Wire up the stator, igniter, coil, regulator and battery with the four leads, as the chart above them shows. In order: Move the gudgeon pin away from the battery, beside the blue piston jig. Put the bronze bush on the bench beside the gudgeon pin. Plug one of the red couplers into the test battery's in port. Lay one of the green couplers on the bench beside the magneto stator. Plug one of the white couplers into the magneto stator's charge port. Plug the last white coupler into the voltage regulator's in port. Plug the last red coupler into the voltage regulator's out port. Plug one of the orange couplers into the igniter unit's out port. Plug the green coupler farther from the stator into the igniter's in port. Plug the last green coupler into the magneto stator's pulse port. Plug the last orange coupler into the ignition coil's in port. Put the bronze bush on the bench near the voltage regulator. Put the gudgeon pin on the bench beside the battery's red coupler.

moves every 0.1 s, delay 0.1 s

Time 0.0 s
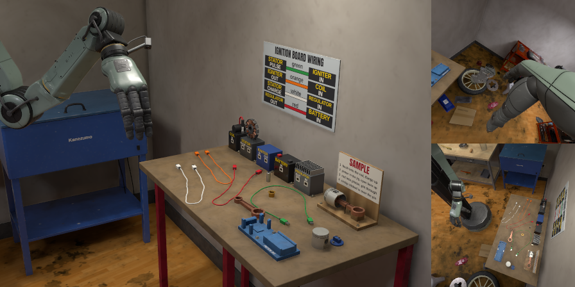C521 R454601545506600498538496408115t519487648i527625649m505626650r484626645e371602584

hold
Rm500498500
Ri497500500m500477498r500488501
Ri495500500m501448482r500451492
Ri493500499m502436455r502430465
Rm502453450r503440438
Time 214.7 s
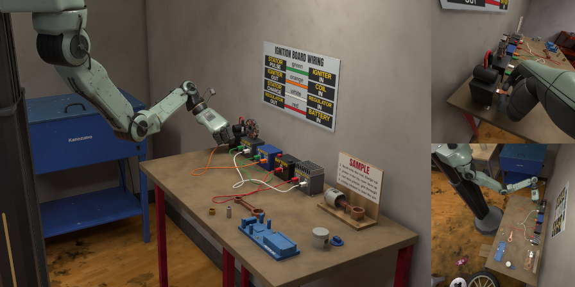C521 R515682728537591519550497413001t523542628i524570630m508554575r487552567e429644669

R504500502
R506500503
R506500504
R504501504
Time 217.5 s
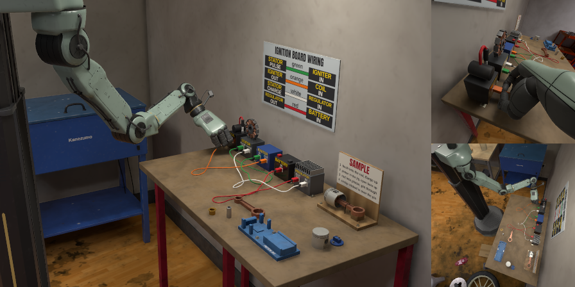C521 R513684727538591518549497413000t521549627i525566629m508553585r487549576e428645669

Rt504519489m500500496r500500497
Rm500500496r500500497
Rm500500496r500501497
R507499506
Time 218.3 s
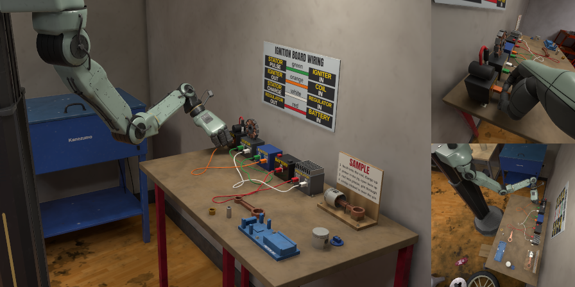C521 R513684727538591519549498413000t522546627i525568629m508552585r487548576e428646668

R498497499t500493502i499506501m500499504r500500504
R493492496t500494500i499506500m500500501
R486486492t500492501i499508500
R481482489t500494500
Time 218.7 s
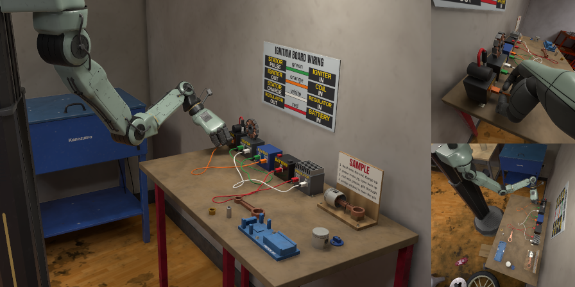C521 R509680725537591519550497413008t522537629i524576630m508552589r487548580e426648666

R480482489t500497500
R482485490
R490492494
hold
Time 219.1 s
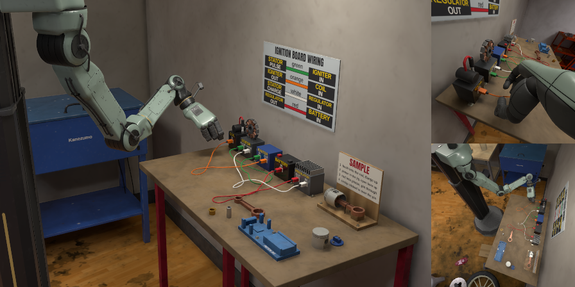C521 R502674721538591519550498413012t522534629i523579631m508552589r487548580e422651663

hold
hold
R500499500
hold
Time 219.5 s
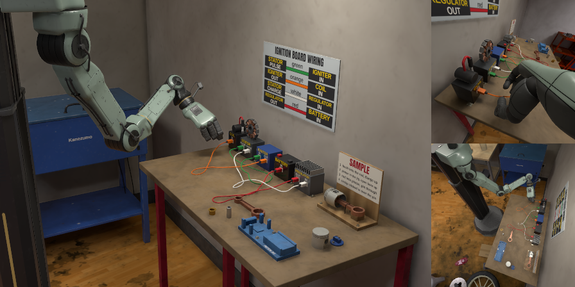C521 R502674721537591519550497413012t522534629i523579631m508552589r487548580e422651663

R500499501
R500499501
hold
hold
R499498490501501499500t500496500i499503500
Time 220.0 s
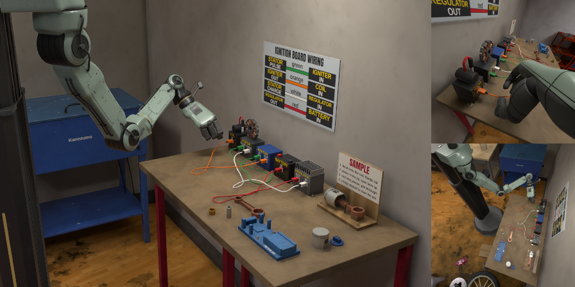C521 R502674721537591519550497413012t522534629i523579631m508552589r487548580e422650664

R499497478503501498500t500495500i499505500
R498496464504502497500
R497496454504503496500
R497499450503503495500
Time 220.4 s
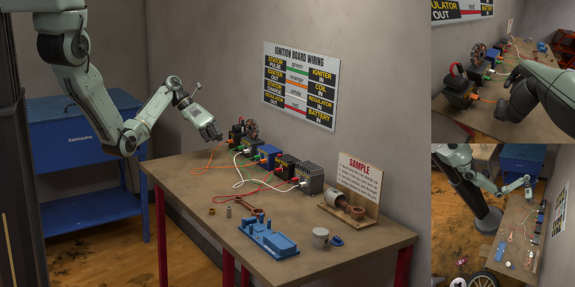C521 R502672710541588522548500412019t522530629i523584631m508552589r487548580e418657652

R497502449503502496500
R498503449502503496500
R498502450501503496500
R497502450501503496500
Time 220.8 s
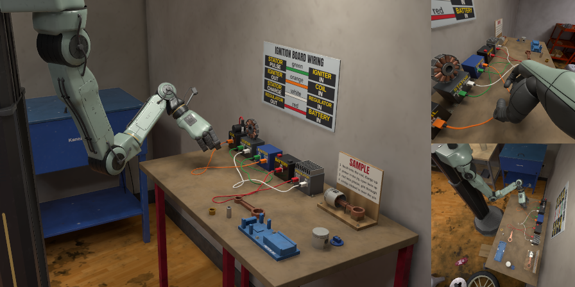C521 R500672687547585524544501410020t522529629i522584631m508552589r487548580e410664634

R497503450500503497500
R497503449499503498500
R498502450499503498500
R498502450499503498500
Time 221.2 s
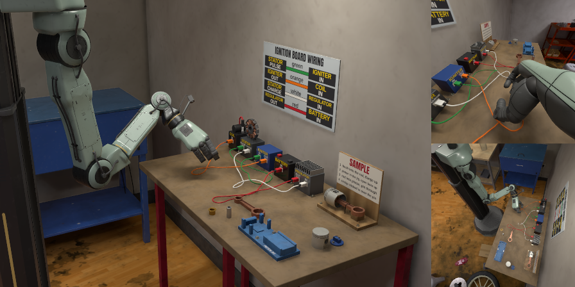C521 R499673665551583523541500409020t522529629i522584631m508552589r487548580e401667620

R497502450498503499500
R497502450497504500500
R497502450497504501500
R497502450497503503500
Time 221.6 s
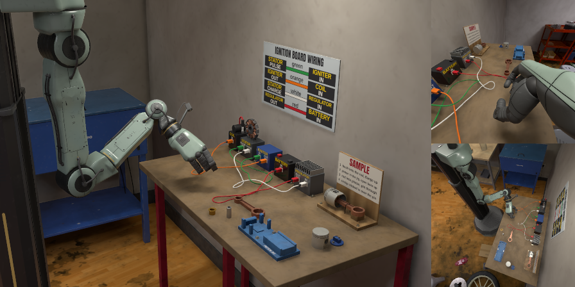C521 R497674639552583518537497407020t522529629i522584631m508552589r487548580e390667610

R498502450497503503500
R498502450497503504500
R497503450497503505500
R498503451497503505500
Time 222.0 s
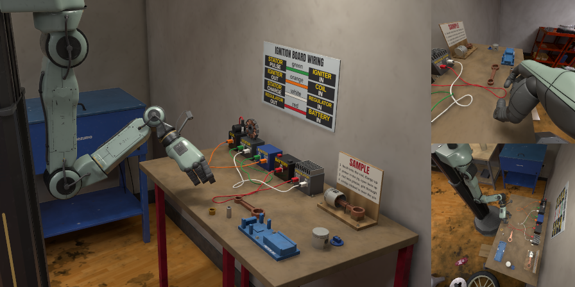C521 R496675620548587514534497406020t522529629i522584631m508552589r487548580e383666609

R498504452498503506500
R498505456499503507500
R499506462499504507500
R500509474500503506500
